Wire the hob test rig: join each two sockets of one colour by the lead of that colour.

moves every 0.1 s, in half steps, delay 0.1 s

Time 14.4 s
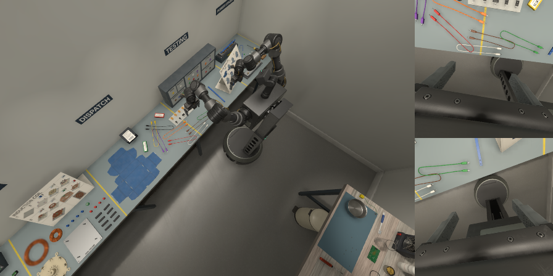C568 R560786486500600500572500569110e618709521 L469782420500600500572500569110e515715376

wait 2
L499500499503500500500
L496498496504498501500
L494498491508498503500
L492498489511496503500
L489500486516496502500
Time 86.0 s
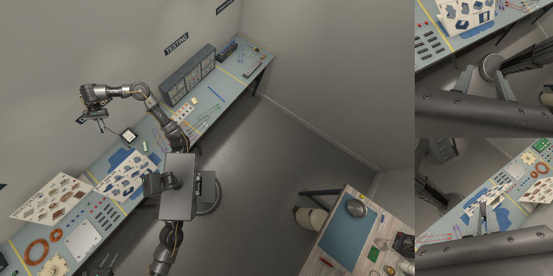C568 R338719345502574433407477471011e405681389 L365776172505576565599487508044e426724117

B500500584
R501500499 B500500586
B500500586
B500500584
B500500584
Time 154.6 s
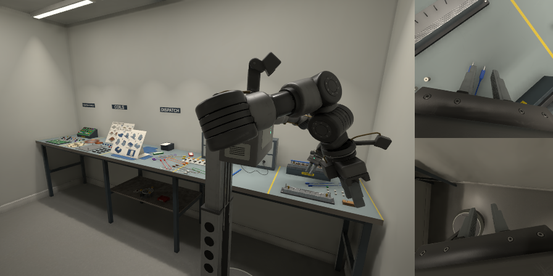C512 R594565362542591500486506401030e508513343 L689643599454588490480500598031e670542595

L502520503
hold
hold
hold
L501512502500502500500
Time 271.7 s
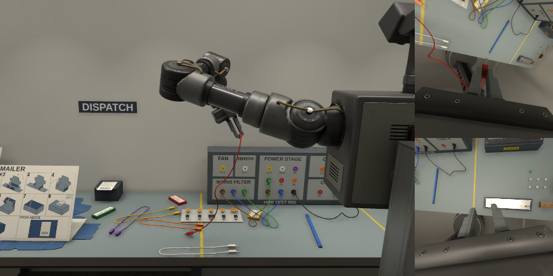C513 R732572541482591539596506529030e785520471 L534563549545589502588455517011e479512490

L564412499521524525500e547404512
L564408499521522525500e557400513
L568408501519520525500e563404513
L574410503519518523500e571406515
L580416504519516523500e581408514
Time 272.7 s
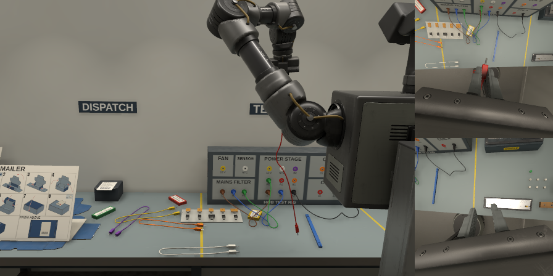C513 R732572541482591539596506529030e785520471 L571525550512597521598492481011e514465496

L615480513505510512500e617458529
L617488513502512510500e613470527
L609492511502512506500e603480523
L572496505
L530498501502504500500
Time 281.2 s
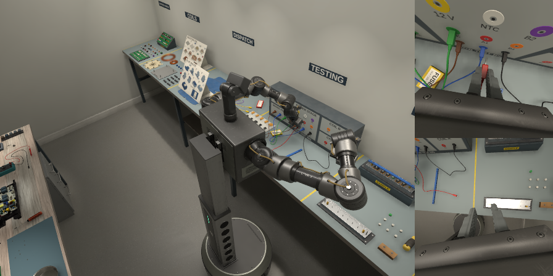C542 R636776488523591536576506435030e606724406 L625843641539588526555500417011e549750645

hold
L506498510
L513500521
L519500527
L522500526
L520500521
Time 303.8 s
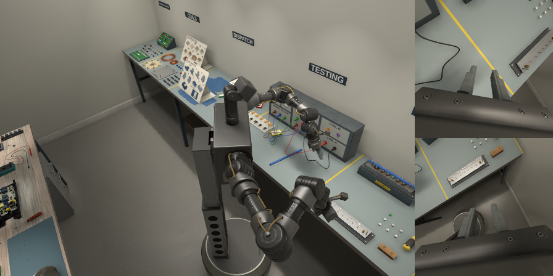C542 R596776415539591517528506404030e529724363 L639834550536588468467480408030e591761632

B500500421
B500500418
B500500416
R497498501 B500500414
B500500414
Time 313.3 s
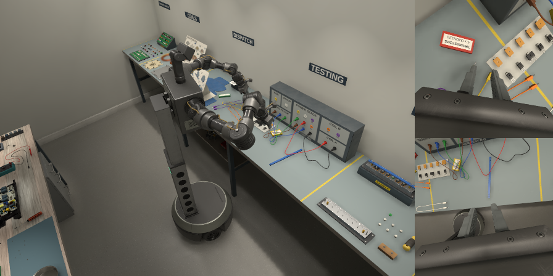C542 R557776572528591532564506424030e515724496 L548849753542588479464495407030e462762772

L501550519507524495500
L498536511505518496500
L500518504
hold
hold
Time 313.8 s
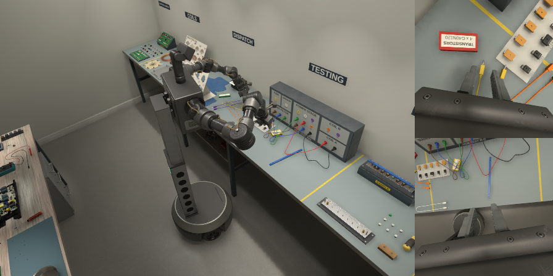C542 R557776572528591532564506424030e515724496 L548858757541588476450500413030e465767769

hold
L499512497501500503500
L500528496502500504500
L501546494503498506500
L502554497503498506500
L502552497
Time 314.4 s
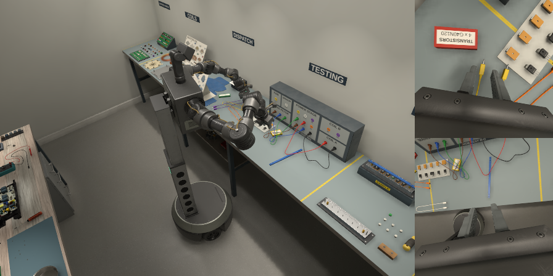C542 R557776572528591532564506424030e515724496 L548865757538590478451500413030e467770766

L504544498503500502500
L501536498
L501528498
L500518500
hold
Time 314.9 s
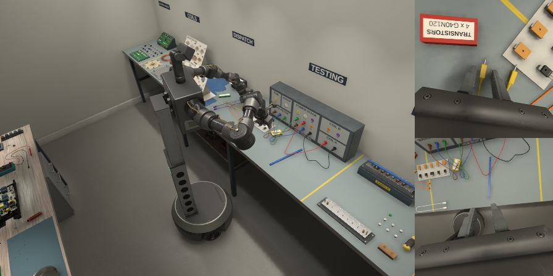C542 R557776572528591532564506424030e515724496 L549874756537590479451500413030e471776760

L500500500
hold
hold
L499500502500500500470
hold
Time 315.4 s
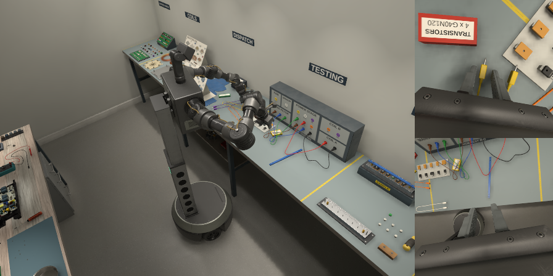C542 R557776573528591532564506424030e515724496 L549875756537590479451500413030e472777759

L500500500
hold
hold
hold
L500490500
L497472501
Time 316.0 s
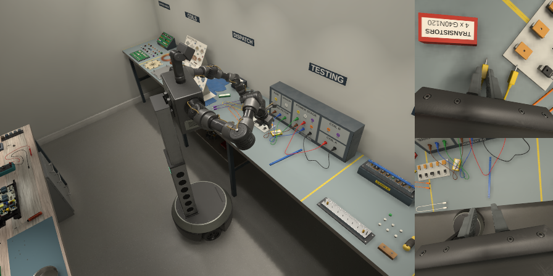C542 R557776572528591532564506424030e515724496 L549875756537590479451500413011e472777759

L490448506497504501500
L478426510497510501500e473442547
L461412517496518502500
L446404522496522502500
L435402525494524503500
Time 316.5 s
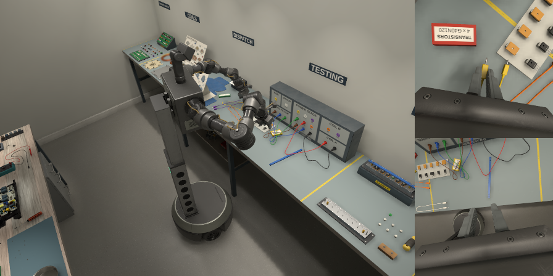C542 R557776573528591532564506424030e515724496 L545861758535590476446499416011e466767768

L431408527494524503500
L429412531496522502500
L426412533496520502500
L423414534496516502500
L422416536496514502500
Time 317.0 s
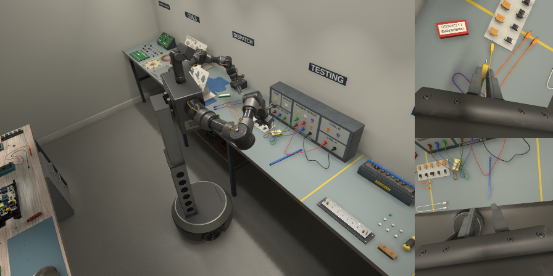C542 R557776573528591532564506424030e515724496 L528838765529590467431496428011e451751780

L421416538496512502500e432446526
L421416538496510500500e425450522
L422416536496506500500e424456521
L423416534493502500500
L427412532491500499500
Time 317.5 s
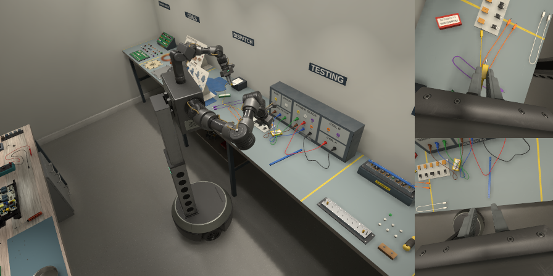C542 R557776573528591532564506424030e515724496 L509818774525589462425494434011e432739786

L428410525489498498500
L435402516489498496500
L444394505485496494500e433470501
L456392493483498490500e440460496
L467386481481498489500e448458493
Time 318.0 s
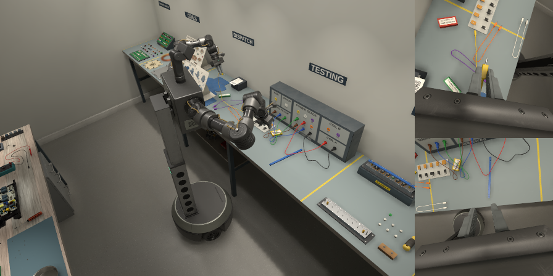C542 R557776573528591532564506424030e515724496 L493795779529585455426490434011e414732788

L477384471483500490500e463462493
L487386463483500490500e470466492
L493386457483502490500e476472493
L497386452483500490500e479472493
L499388453482498492500e483474493
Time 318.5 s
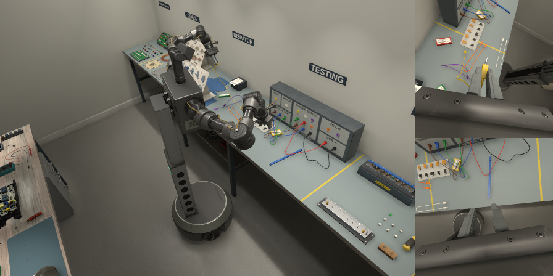C542 R557776573528591532564506424030e515724496 L487766772537574444425487435011e404723786

L498388451482496495500e488476493
L498388451484494496500e490480494
L498388451485490498500e490480494
L500396452486488501500
L502404453489486503500
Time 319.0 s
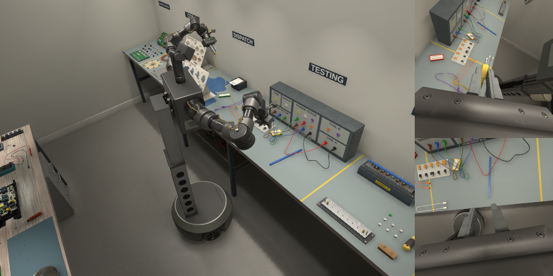C542 R557776573528591532564506424030e515724496 L487739760543564436428482433011e400718784

L503420458494486503500
L504440465498488503500
L502462476498492503500
hold
hold
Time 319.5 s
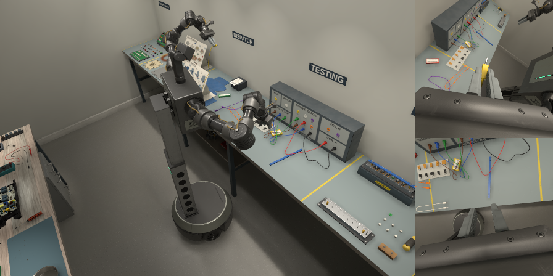C542 R557776572528591532564506424030e515724496 L487721750548562438436476427011e401712783

hold
hold
hold
hold
hold
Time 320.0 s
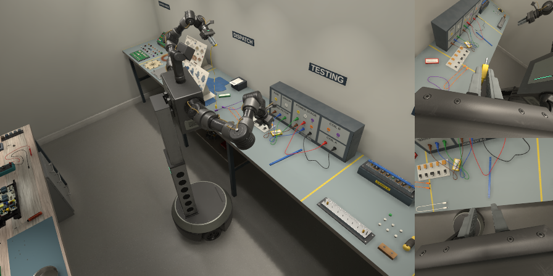C542 R557776573528591532564506424030e515724496 L487720750548562438436476427011e401712783

hold
hold
hold
hold
hold
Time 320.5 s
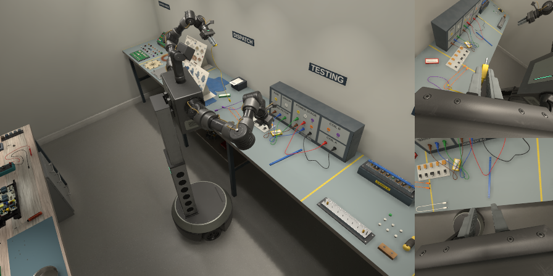C542 R557776573528591532564506424030e515724496 L487720750548562438436476427011e401712783

hold
hold
hold
hold
hold
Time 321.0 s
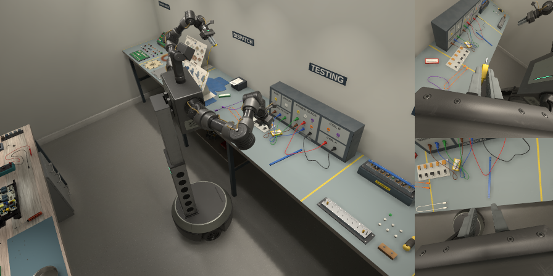C542 R557776572528591532564506424030e515724496 L487720750548562438436476427011e401712783

hold
hold
hold
hold
hold
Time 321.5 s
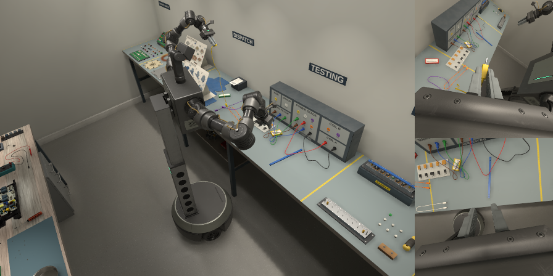C542 R557776573528591532564506424030e515724496 L487720750548562438436476427011e401712783

hold
hold
hold
hold
hold
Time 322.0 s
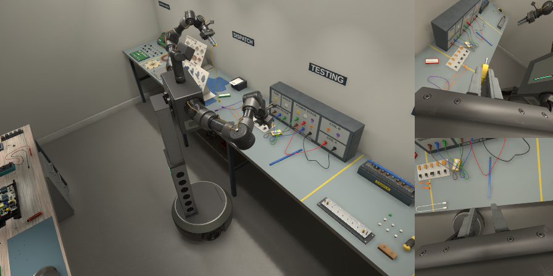C542 R557776573528591532564506424030e515724496 L487720750548562438436476427011e401712783

hold
hold
hold
hold
hold
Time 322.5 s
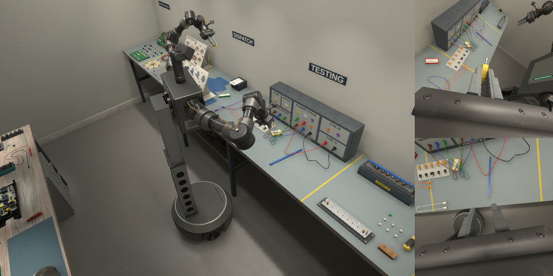C542 R557776573528591532564506424030e515724496 L487720750548562438436476427011e401712783

hold
hold
hold
hold
hold
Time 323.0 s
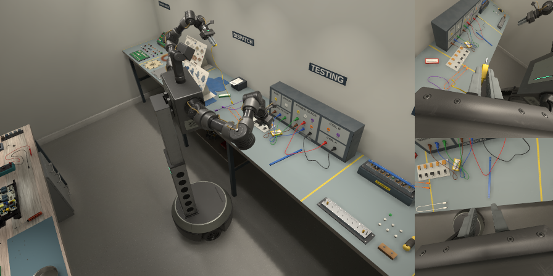C542 R557776573528591532564506424030e515724496 L487720750548562438436476427011e401712783

hold
hold
hold
hold
hold
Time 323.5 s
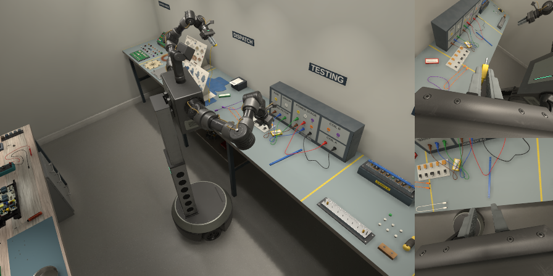C542 R557776573528591532564506424030e515724496 L487720750548562438436476427011e401712783

hold
hold
hold
hold
hold
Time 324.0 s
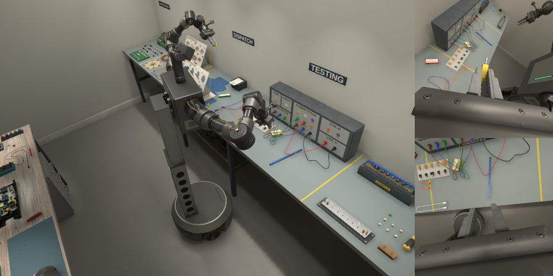C542 R557776573528591532564506424030e515724496 L487720750548562438436476427011e401712783

hold
hold
hold
hold
hold
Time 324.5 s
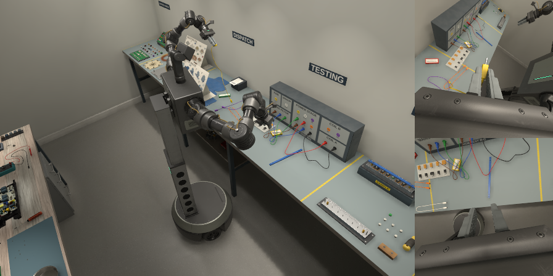C542 R557776573528591532564506424030e515724496 L487720750548562438436476427011e401712783

hold
hold
hold
hold
hold
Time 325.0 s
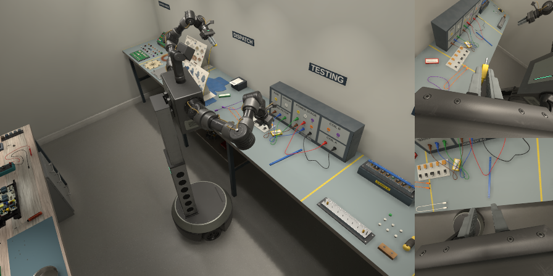C542 R557776573528591532564506424030e515724496 L487720750548562438436476427011e401712783

hold
hold
hold
hold
hold
